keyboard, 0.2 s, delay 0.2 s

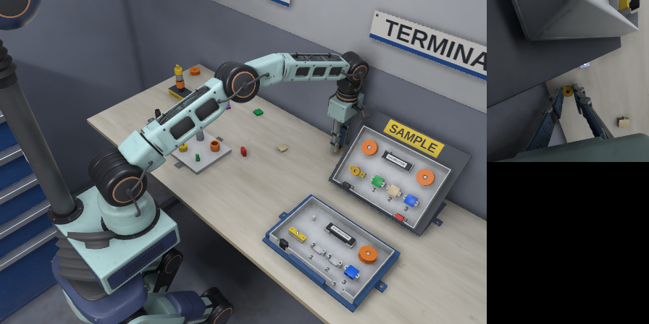R 296 872 991, 0 100 0, -71 0 -71, 24. Base. Camera 905, -1 69 72, 100 1 0

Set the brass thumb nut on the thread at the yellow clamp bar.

> a2 r18 s3 q8 x23
